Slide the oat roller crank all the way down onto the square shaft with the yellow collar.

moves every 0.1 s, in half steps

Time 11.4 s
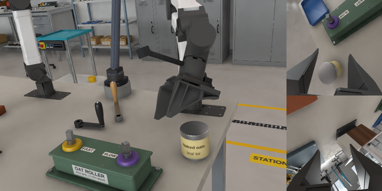C524 R347573448523570432583450477075 L500575383466576444466546582075

hold
L497498505497514493500
L491496513494534487496
L483492525489558476500
L479490532485576468500
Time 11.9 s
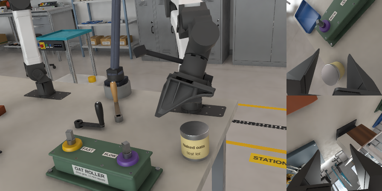C524 R347573448523570432583450477075 L497575386460578451497552585071

L475490538482588466500
L474492543480592468496
L472492546479594470500
L471488543478594471500
L471488543476596475500
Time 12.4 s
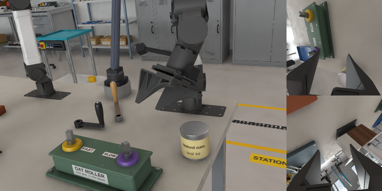C524 R347573448523570432583450477075 L490572397451583473569556546067

L471490543477596477496
L472492546474596481500
L472492546475596483500
L474494547474596485500
L474496547474598488495
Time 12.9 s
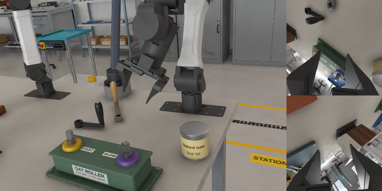C524 R347573448523570432583450477075 L483571409451587497582545466058

L472500549474598492500
L471502548476598496500
L470502550477600499500
L470504550477600499496
L470504550477600502500
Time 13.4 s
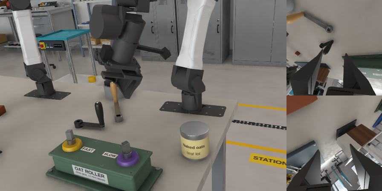C524 R347573448523570432583450477075 L476572421459589519524530408054

L472506546480598506500
L472508546480600508500
L474512547483600511496
L473520545485600512500
L476528539488600514500
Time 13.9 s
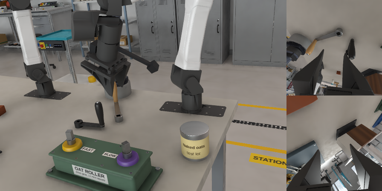C524 R347573448523570432583450477075 L469575433475590535442514420050

L481538536490600515500
L490546529493602517496
L498546521497588515500
L501540513499568512500
L502526508500542507500
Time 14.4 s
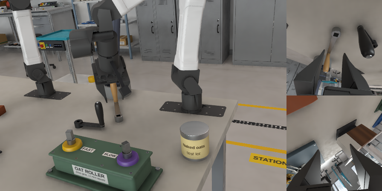C524 R347573448523570432583450477075 L467585437492590543402501480046

L503514507501520503500
hold
hold
L501506503500500500490
L501520506501500498500
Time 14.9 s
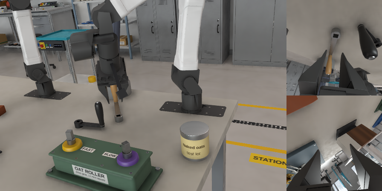C524 R347573448523570432583450477075 L468586438493590543401500485036

L503534507502500497500
L502544508502498497500
L501546510502498497500
L501546510
L502544508
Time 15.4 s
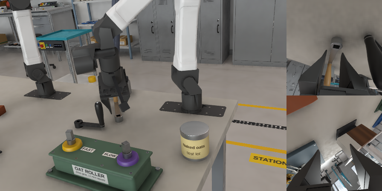C524 R347573448523570432583450477075 L468596440495590544401502484036

L503536507
L501528506501500498464
hold
L499516504
hold
L499512504
L497496505502502501500
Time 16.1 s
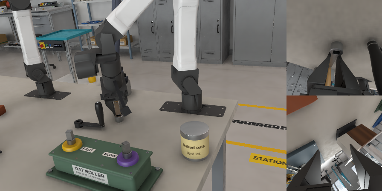C524 R347573448523570432583450477075 L468599440495590544402502483016

L495474504502502504500
L493448503
L488432504
L488448504
hold
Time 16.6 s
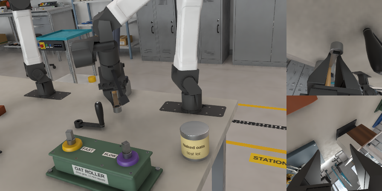C524 R347573448523570432583450477075 L468590440494590544401502483016

hold
hold
L496474492501486503500
L497454479501472503500
L497434465501458503500
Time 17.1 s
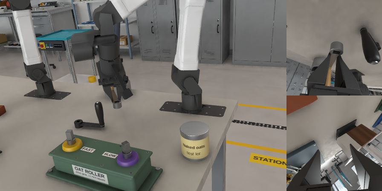C524 R347573448523570432583450477075 L468585437489590542404502471016

L498426456501450503500
L495426446499444502500
L488434439499442502500
L472444426501442503500
L456456414499444504500
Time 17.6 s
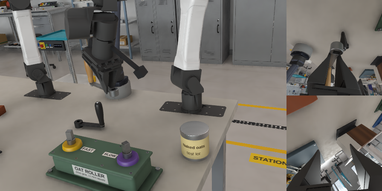C524 R347573448523570432583450477075 L465571422471590532429502430016

L442474407499448504500
L435488402498450503500
L427496399498452503500
L425496400498454503500
L423494399497454505500
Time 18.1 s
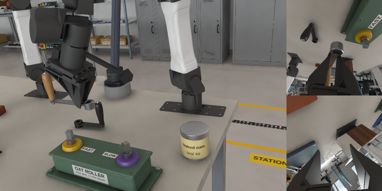C524 R347573448523570432583450477075 L450570398462591517463502407016

L424494402497454505500
L436496415497462505500
L452496435498472506500
L470494461
L482490481497494505500
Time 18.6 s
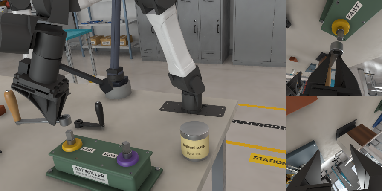C524 R347573448523570432583450477075 L439571384459591507487502401016

hold
hold
L498494492497500508500
L502500489
L502498494
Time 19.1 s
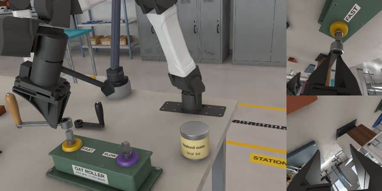C524 R347573448523570432583450477075 L440573382459591507487501401016

L496490495496500507500
L493484496
hold
hold
L493488493496502509500
L494490491
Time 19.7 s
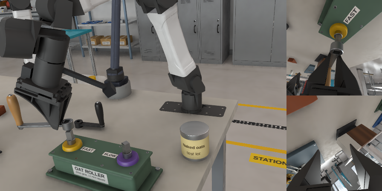C524 R347573448523570432583450477075 L441573382458591506487501401016

L493496493
L492502494496500507500
L493502496
L494504494
L492506497
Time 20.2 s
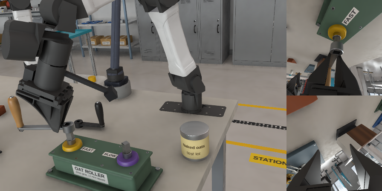C524 R347573448523570432583450477075 L440575382457590505487499401016

hold
hold
hold
L498508496499502502500
L497518498500502500500
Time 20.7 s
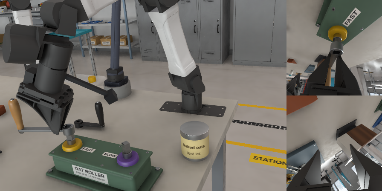C524 R347573448523570432583450477075 L440577382457590506486500401016

L497524498
L499522497500500500500
L502518501501500498500
L504520501
L503522502
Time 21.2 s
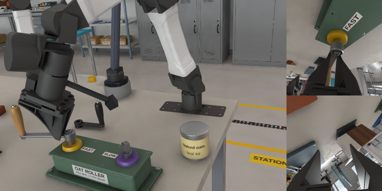C524 R347573448523570432583450477075 L440580382457590506487500401016

L504522501502500497500
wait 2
L503512499500502500534
L498502499499502502500
L497498501499502502500
L498490499
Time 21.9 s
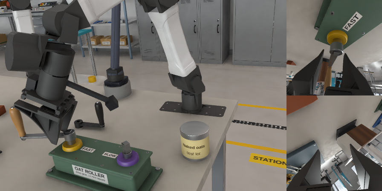C524 R347573448523570432583450477075 L440580382456590506486500401050

L500468500
L502440497
L508412498
L521398497
L527406496
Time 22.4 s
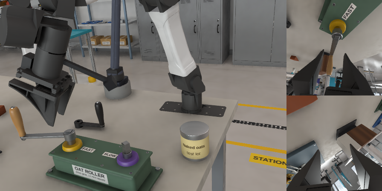C524 R347573448523570432583450477075 L442566382456590506486499401050

L524428497
L516456498
hold
hold
hold
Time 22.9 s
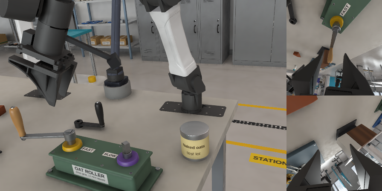C524 R347573448523570432583450477075 L445557381456590506486499401050

hold
hold
hold
hold
hold
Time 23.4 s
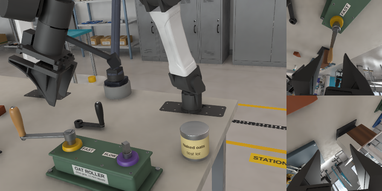C524 R347573448523570432583450477075 L445557381456590506486499401050

hold
hold
hold
hold
hold
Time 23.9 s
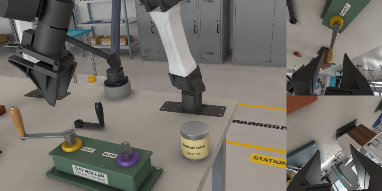C524 R347573448523570432583450477075 L445557381456590506486499401050

done
